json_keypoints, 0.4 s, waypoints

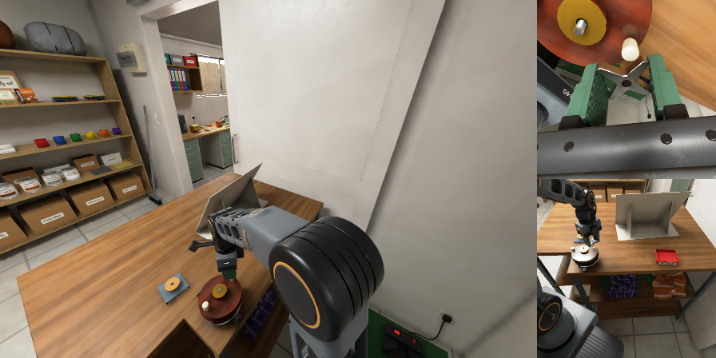R 438 70 990, 0 0 -100, 96 -29 0, 40. Base. Camera 46 127 1511, 80 -39 -46, -44 -90 1
{"arm": {"points": [437.6, 70.4, 1110.0, 408.9, 79.1, 990.0, 466.5, 61.4, 990.1]}, "base": [0.0, 0.0, 0.000]}

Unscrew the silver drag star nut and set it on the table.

{"arm": {"points": [465.6, 7.4, 1081.3, 453.1, 25.6, 961.2, 478.8, -11.6, 961.4]}}
